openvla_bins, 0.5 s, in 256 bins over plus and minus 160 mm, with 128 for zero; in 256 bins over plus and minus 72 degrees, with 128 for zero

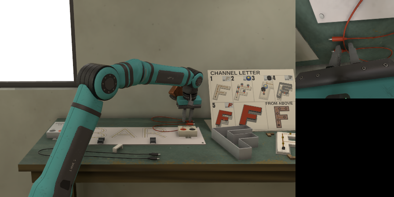R 193 101 1710, -4 88 48, -99 4 -16, 21. Camera 533, 0 -97 -24

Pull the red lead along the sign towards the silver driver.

128 131 130 128 128 127 0
